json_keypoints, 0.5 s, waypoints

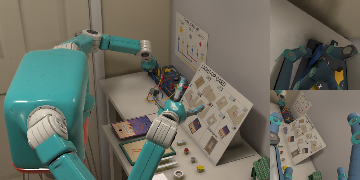R 438 -194 432, 32 94 -11, 94 -33 -12, 126, tips 0 -73 123, 72 0 123, 0 72 123, -72 0 123. L 400 785 44, 17 54 -83, -11 84 52, 0, tips 0 25 123, 16 0 124, 0 17 79, -16 0 124. Base. Camera 290 -1390 1159, 1 87 -50, 100 -2 -2
{"right": {"points": [399.6, -307.0, 445.6, 369.6, -169.8, 440.7, 506.3, -218.4, 423.3], "thumb": [0.0, -72.6, 123.2], "index": [72.4, 0.0, 123.3], "middle": [0.0, 72.4, 123.3], "ring": [-72.4, 0.0, 123.3]}, "left": {"points": [379.6, 720.8, 143.7, 398.7, 793.5, 49.6, 400.9, 776.6, 39.1], "thumb": [0.0, 25.0, 123.0], "index": [16.3, 0.0, 123.6], "middle": [0.0, 17.2, 79.2], "ring": [-16.4, 0.0, 123.7]}, "base": [0.0, 0.0, 0.000]}

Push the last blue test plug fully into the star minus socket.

{"right": {"points": [399.3, -307.0, 445.7, 369.3, -169.8, 440.8, 506.0, -218.4, 423.5]}, "left": {"points": [366.8, 708.2, 133.4, 392.7, 786.6, 45.7, 397.1, 770.4, 34.8], "thumb": [0.0, 25.4, 122.9], "index": [16.4, 0.0, 123.6], "middle": [0.0, 17.4, 79.9], "ring": [-17.2, 0.0, 124.0]}}
